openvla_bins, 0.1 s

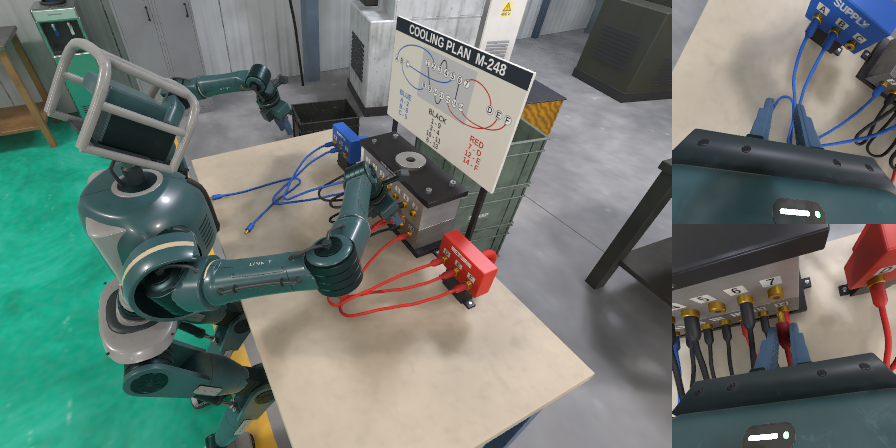R 162 -16 1021, 51 45 73, 44 60 -67, 16. L -169 -320 1253, 27 49 83, 71 48 -51, 28. Base. Camera 808, 1 -75 -67

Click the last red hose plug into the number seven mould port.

131 126 129 128 128 128 1 128 128 128 128 128 128 66 128 128 128
